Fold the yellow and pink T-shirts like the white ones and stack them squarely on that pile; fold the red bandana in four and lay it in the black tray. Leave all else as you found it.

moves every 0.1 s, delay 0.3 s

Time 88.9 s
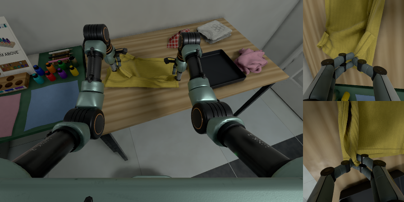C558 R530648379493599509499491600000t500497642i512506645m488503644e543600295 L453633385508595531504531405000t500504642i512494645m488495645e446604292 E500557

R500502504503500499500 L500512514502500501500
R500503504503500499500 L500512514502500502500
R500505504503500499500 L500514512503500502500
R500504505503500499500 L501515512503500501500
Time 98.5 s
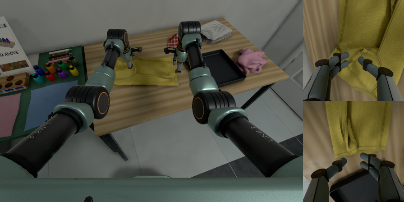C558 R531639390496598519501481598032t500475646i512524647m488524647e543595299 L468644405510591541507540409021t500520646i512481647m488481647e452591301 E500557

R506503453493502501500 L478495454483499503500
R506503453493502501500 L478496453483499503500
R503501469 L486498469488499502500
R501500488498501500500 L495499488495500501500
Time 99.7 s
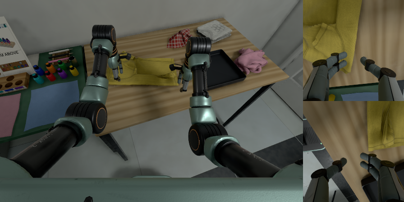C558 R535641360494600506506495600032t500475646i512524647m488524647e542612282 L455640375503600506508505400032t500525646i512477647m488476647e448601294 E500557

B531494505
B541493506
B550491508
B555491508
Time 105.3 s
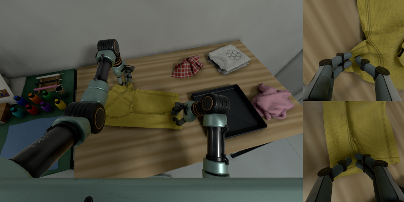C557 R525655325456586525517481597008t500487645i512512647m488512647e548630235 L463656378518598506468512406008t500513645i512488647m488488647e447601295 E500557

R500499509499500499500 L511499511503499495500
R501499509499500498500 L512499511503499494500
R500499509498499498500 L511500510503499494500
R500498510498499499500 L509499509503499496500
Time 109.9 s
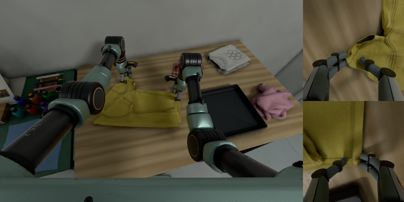C557 R530658357491600500509501600029t500476645i512522647m488522646e541615279 L461658385506600505482506402029t500523645i512477647m488477647e449587304 E500557

Rt500500501i500499500m500499500 Lt500493498i500506498m500506498
Rt500499501i500500501m500500501 Lt500491497i500508498m500507498
Rt500499501 Lt500496499i500504499m500504499
Rt500498501m500501501 Lt500499501i500501501m500501501
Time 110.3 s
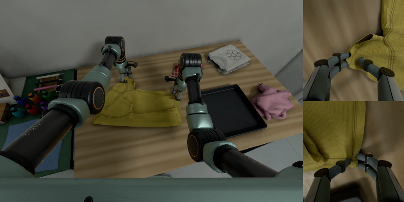C557 R530659357491600500509501600012t500486643i512515645m488515644e541615278 L461658385506600505482506402018t500518644i512482645m488483646e449587304 E500557

Lt500502502
Rt500502500i500498500m500499500
Rt500504499i500497499m500497500
Rt500509497i500493498m500493498 Lt500498500i500503499m500503499
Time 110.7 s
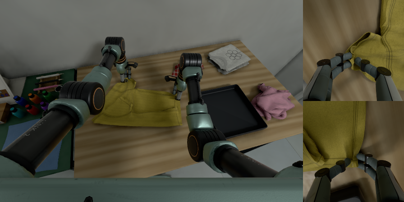C558 R530658357491600500509501600013t500485644i512515646m488515645e541615278 L461659385506600505482506402006t500512642i512488645m488488645e449587304 E500557

Rt500515494i500488496m500488496 Lt500496499i500505499m500505499
Rt500519491i500484494m500485494 Lt500490496i500509497m500509497
Rm500488495 Lt500485493i500513495m500513495
Rt500514493i500487495m500487495 Lt500483491i500514494m500514494
Lt500485492
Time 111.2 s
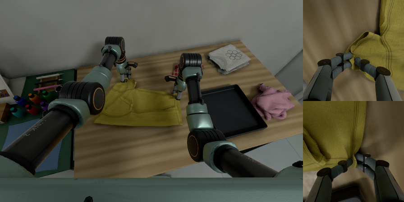C558 R530658357491600500509501600003t500490642i512511645m488510644e541615278 L461659385506600505482506402005t500511643i512488645m488489645e449587304 E500557

Rt500516491i500486493m500486494 Lt500484491i500513494m500515493
Rt500517491i500485493 Lt500483491i500514494
Rm500486493
Rt500517490
Rt500517490i500484493m500485493 Lt500483490i500515493m500516492
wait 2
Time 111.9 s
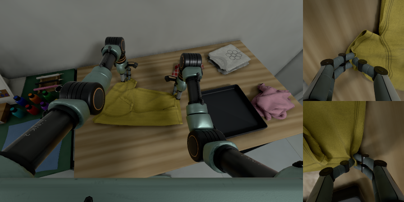C558 R530658357491600500509501600000t500495642i512507645m488506644e541615278 L461659385506600505482506402000t500505642i512494644m488493644e449587304 E500557

Rt500518490i500484492
hold
Rm500485493
hold
Rm500484492
Ri500483492
L500498497
hold
Rt500519489
L500499497
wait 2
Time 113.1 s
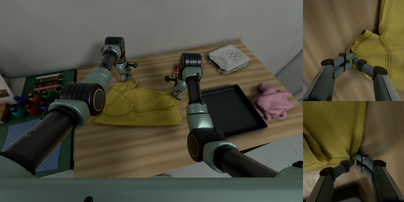C558 R530658357491600500509501600000t500495642i512507645m488506644e541615278 L461659385506600505482506402000t500505642i512495644m488493644e449588303 E500557

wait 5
Lt500482490
hold
hold
Lm500517492
hold
hold
hold
Li500515493
hold
R500498500501500501500 L500494498501499500500
R501494501502499502500 L500485498503498500500i500515492
R501492502502499503500 L500479498505497499500t500481489m500517492
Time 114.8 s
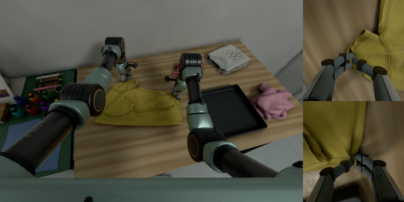C558 R530658357491600500509501600000t500495642i512507645m488506644e541615278 L461659385506600505482506402000t500505642i512495644m488493645e449588303 E500557

R501491501502499504500 L500478497505496499500
R500492500504500505500 L500479496505496499500
R501494499505500505500 L500479495505496499500m500518491
R501495498506500504500 L499480493505497499500
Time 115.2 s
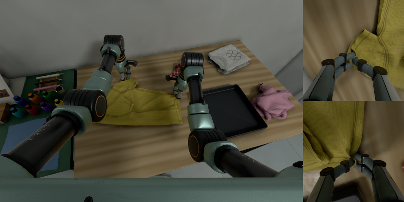C558 R530657357489599502509499600000t500495642i512507645m488506644e542615278 L461654385507599509485510402000t500505642i512495644m488493645e449594300 E500557

R501494496507500505500 L499480489505497499500
R500494495508501506500 L498481485505497498500
R500495495509501505500 L498482483505497498500
R500496495508501505500 L498484482505497498500
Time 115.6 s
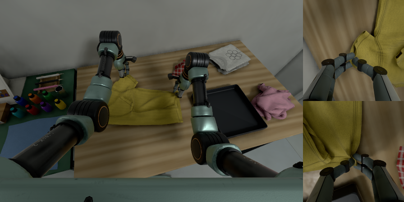C558 R530654358483598507509495599000t500495642i512507645m488506644e544618276 L461646384507598516490517402000t500505642i512495644m488493645e450600295 E500557

R500497496507501504500 L499487482505497498500
R501498496505501503500 L498490482504498497500
R500498496504501503500 L498492482504499496500
R500497496504501502500 L498492480504499495500
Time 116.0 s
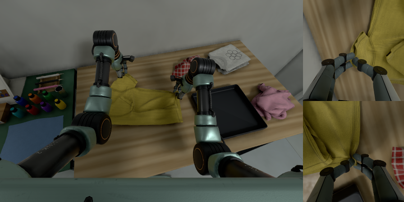C558 R530652356475595520511483598000t500495642i512507645m488506644e546622269 L460638377509596525495525403000t500505642i512495644m488493645e452608288 E500557

R499498495503502502500 L498493479504499495500i500515492
R499498495503502502500 L498493477504499495500
R500498495503502502500 L498495477504499495500
R500498496503502502500 L498496477504500495500
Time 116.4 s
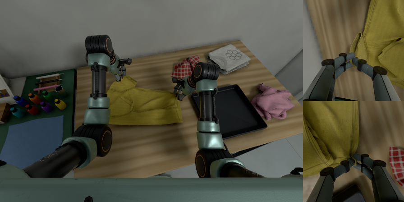C558 R530652355471592526513477596000t500495642i512507645m488506644e547624264 L460634370514594531499532405000t500505642i512495644m488493645e451614280 E500557

R500499495504502502500 L498498478505500495500
R500499495504502502500 L498499478505499495500
R500499495504502502500 L499501478505498496500
R500500495505502502500 L499503478506498497500
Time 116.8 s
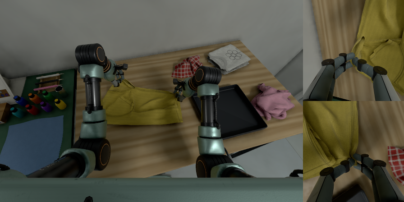C557 R530651354470590530516473595000t500495642i512507645m488506644e548625261 L459632362519591537503537407000t500505642i512495644m488493645e450620271 E500557

R500501495505502502500 L499506478506499497500
R500500494505503502500 L499507478506499497500
R500500494506503502500 L498509479507498497500
R499500495506503502500 L498509480507498497500
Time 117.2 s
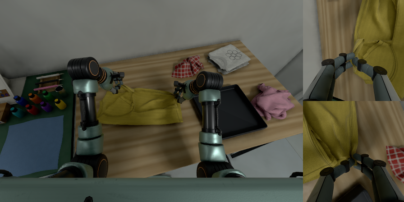C557 R530651352468587537520468592000t500495642i512507645m488506644e548627255 L459633352524586545507545411000t500505642i512495644m488493645e449626259 E500557

R499500495506502503500 L499509480507498498500
R500501495506502503500 L499509481507498498500
R501501495506503503500 L499512482506498498500
R500501495506503503500 L499514482506498498500
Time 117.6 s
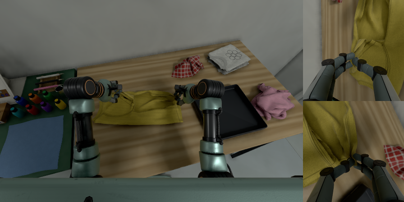C557 R530652351467583545525461589000t500495642i512507645m488506644e548629249 L458637344527580554511553416000t500505642i512495644m488493645e447629244 E500557

R499501495506503503500 L499515483506498499500
R500502495506503503500 L499515484507498499500
R500502495506504503500 L499516486507498499500
R500502495507504504500 L499518487507498499500
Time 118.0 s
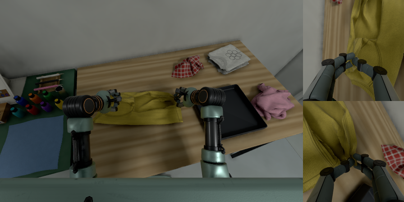C557 R530652349465577553530455584000t500495642i512507645m488506644e548630242 L458641337527574561515560421000t500505642i512495644m488493645e447630229 E500557

R500502495507504504500 L500519489507498498500
R500502495505504504500 L500515492505498499500
L500506496503499499500
L500501498501500500500
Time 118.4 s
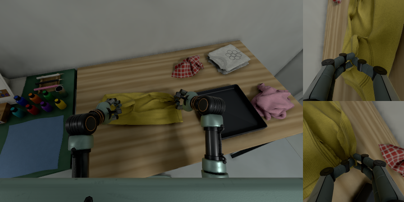C557 R530653348464570562537450578000t500496642i512507645m488506644e548630234 L457648332526567569518567428000t500505642i512495644m488493645e448628214 E500557

hold
hold
hold
hold
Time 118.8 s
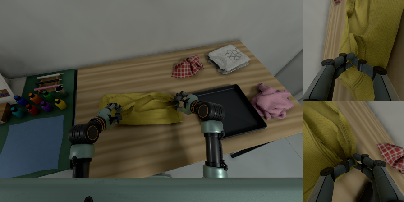C557 R530654347464566566541448575000t500496642i512507645m488506644e548630231 L457652330526564573520570432000t500505642i512495644m488493645e448626209 E500557

L500499501
hold
hold
hold
L501499495500500499500
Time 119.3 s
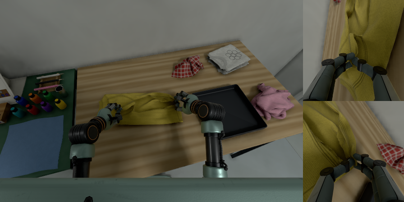C557 R530654347464566566541448575000t500496642i512507645m488506644e548630231 L458652330526564573520570431000t500505642i512495644m488493645e448626209 E500557

R501500498 L502500492500500498500
R501500497 L503500490500500497500
R500500497 L503500491
R500500498 L502500493500500498500
hold
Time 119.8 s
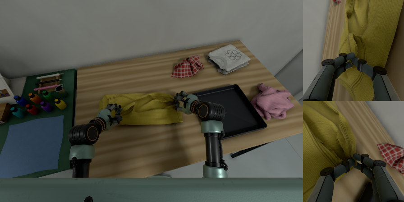C557 R530654347464566566541448575000t500496642i512507645m488506644e549630230 L458652329527564572521570431000t500505642i512495644m488493645e448626208 E500557

hold
hold
hold
R500498499t500516491i500485493m500486494 Lt500484490i500513493m500516492
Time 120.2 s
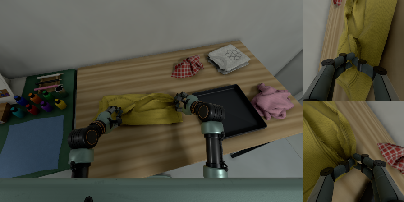C557 R530654346464566566541448575000t500496642i512507645m488506644e549630230 L459653327528563572523569431000t500505642i512495644m488493645e448625205 E500557

Rt500506497i500493497m500494498 L500498499501500500500t500494497i500505498m500507497
R500497499t500494502i500503500m500504501 L500497499t500506502i500495501m500497500
Rt500489503i500507501m500508501 L500497499500500500500t500511503i500490502m500493501
R500497499t500487503i500510501m500511501 L500498499499500500500t500513503i500488502m500490501
R500498498501500500500t500491502i500507501m500508501 L500498499498500500500t500509502m500493501
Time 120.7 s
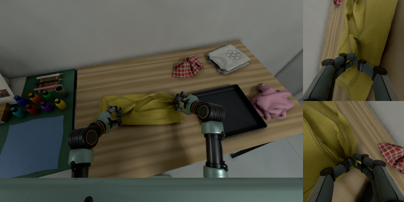C557 R530654346464566566541448575000t500495642i512507645m488506645e549630230 L459652327528562573523569432000t500505642i512495644m488493645e448625205 E500557

R500498498i500505501 L500498498m500495501
R500498497t500497500i500503500m500503500 L500497498499500500500t500503500
R500496496i500502500m500502500 L500497496i500499500m500498500
R500496494500500501500i500502500m500502500 L500496494501500500500i500498500m500498500
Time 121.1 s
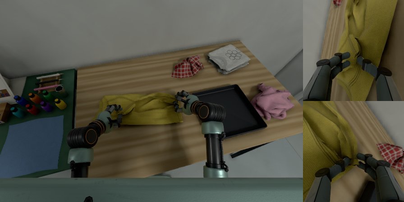C557 R530653346464566566541448575016t500483645i512516646m488516646e549630230 L459652326528564572523568430016t500517645i512484647m488484646e448625206 E500557

R500494493500500502500 L500495491
R500493492499500502500 L499494490501500500500i500499500
R499491495498499501500 L499492493
R497488498497498500500 L498488496499501500500
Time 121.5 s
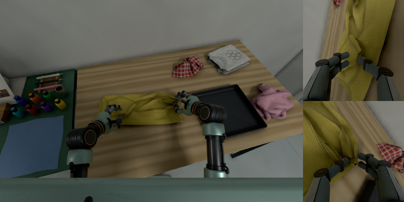C557 R530652344464566566542448575021t500480645i512518646m488518646e548630228 L459651325528564572523568431021t500520645i512482647m488482647e448625205 E500557

R495483504495495498500t500505499i500496499m500497499 L498483498497501500500
R494479507491492497500t500503500i500497500m500497500 L497477499495502501500
R494475511488490496500t500505499i500496499m500496499 L497472500493503502500
R494474511487490496500t500512495i500490497m500490497 L497471500492503502500
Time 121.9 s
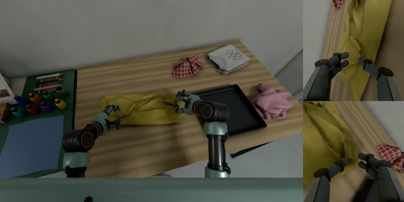C557 R529649343462567564541450576022t500480645i512519647m488519646e549630229 L458648323529564572523568430021t500520645i512481647m488481647e447624203 E500557

R496482508491493497500t500502500i500499500m500499500 L498480500494502502500
R498492502496497499500t500506498i500495499m500495499 L499492499
Rt500494503i500504502m500504502
hold
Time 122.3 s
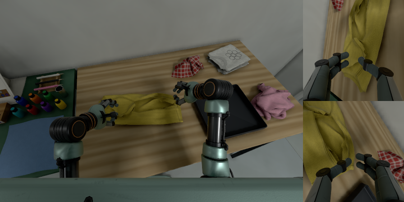C557 R526639347459578546527462588005t500490643i512511645m488512645e548629247 L457636322530571564518561423021t500520645i512481647m488481647e444627211 E500557

hold
hold
L500500501
L500500500
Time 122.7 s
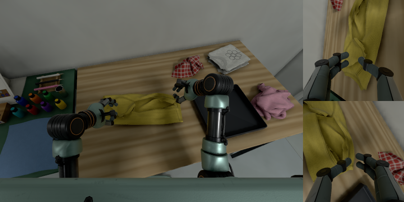C557 R526638347458579544526463589011t500486645i512514646m488514646e548628251 L457635322529572563518561422021t500520645i512481647m488481647e444628214 E500557

hold
hold
R491501511494497501500t500502500i500498500m500499500
R482502523488494502500t500505498i500496499m500496499
R478503528486493503500t500502500i500498500m500499500
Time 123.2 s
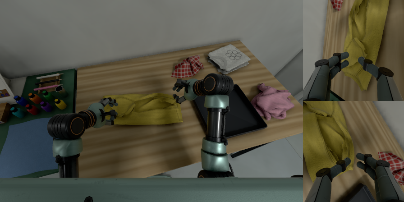C557 R526638347458579544526464589013t500485645i512515647m488515646e548628251 L457636322529572563518561422021t500520645i512481647m488481647e444628214 E500557

R479504525487494503500t500505499i500496499m500496499
R481505520490495503500t500500501i500499500m500499500
R483505516492496502500t500504499i500496499m500496499
R485506513493497502500t500497501i500501501m500500501
